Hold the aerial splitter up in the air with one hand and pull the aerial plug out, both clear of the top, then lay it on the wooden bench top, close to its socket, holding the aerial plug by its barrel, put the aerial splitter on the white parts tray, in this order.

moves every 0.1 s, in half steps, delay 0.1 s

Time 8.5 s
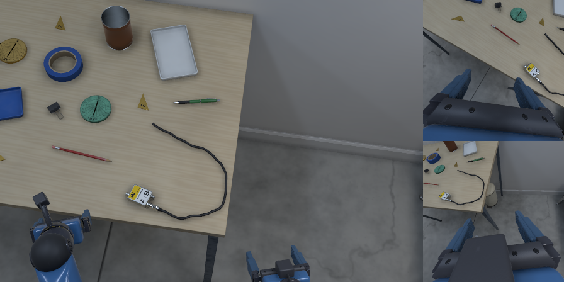C563 R546801332485565575599504516094e570768210 L426802351487582556597500523094e464771246

hold
B501502498
B503508493
B505517486
B508525479
B512533472
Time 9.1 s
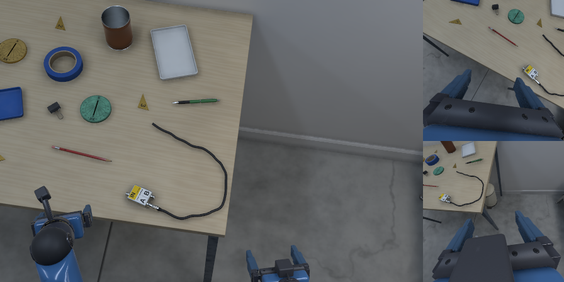C563 R545801334488564576599504512094e563768211 L426801357489582556598501519094e458771251

B515540465
B517547460
B519552456
B521556451
B522559447
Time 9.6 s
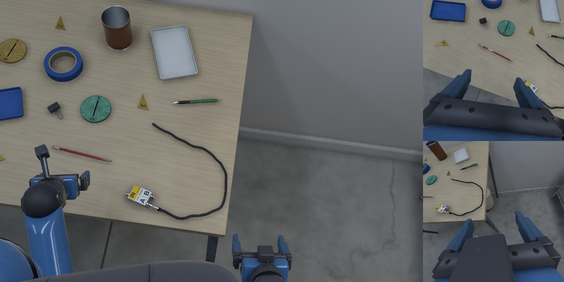C563 R537801342500564576600504497094e537768218 L423801384498582557600500503094e439771274

B523562446
B524564444
B525565443
B525564444
B524562446
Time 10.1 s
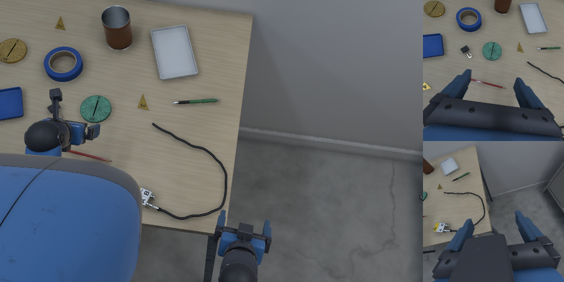C563 R530800355516564575597504476094e504768233 L427802420510582556598500482094e420771309

B522560448
B520556452
B519551455
B517545460
B514540465
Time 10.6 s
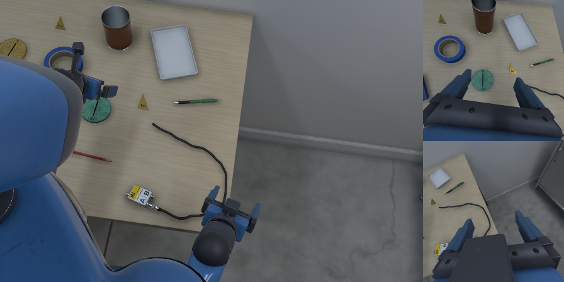C563 R526801367530565570591503459094e479768252 L437802449520582553594500465094e410771341

B511533472
B509525478
B506517485
B503509493
hold
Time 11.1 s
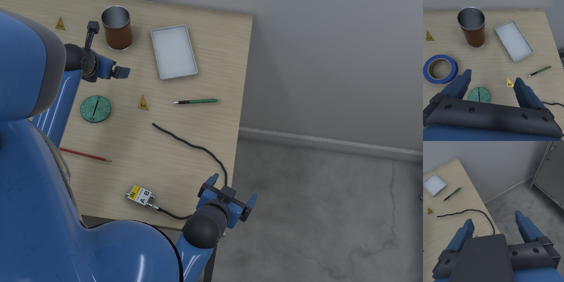C563 R526801372535565568588503452094e469768261 L442802461524582552591500458094e407771354

hold
hold
hold
hold
R497500502499498498460 L500502500500502500476
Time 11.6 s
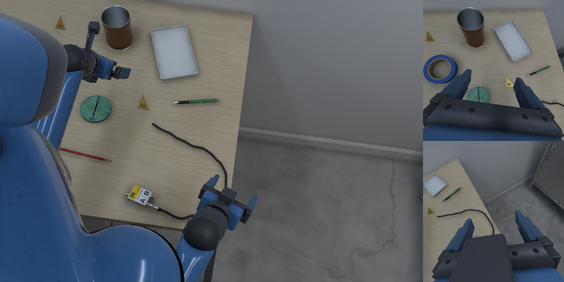C563 R526801371534564568588504452094e469768260 L443802460524582552591500458094e407771354

R490502500493492497460 L507508483498510504500
R482506498486484497460 L519514460496522508500
R472510498481474496460 L530520438494534509500
R463512496477464494461 L536528422492544510500
R459512497477460494500 L538532415492550510500
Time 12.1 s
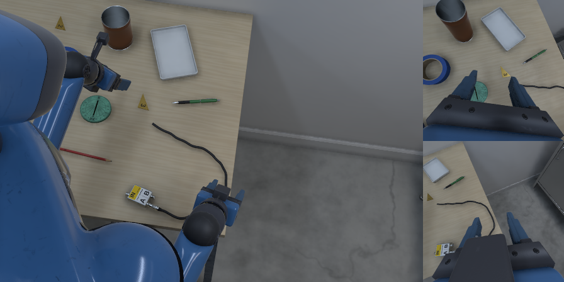C563 R520803371524573564595495470044e471768262 L449806447530586542578504437070e405770349

R456512499478458496500 L538532415494552509500
R456514499478456496500 L537530413493552507500
R457514498481454496500 L534528413493552505500
R456512496483454500500 L529526412495552503500
R456510496486454500500 L524524408495554503500
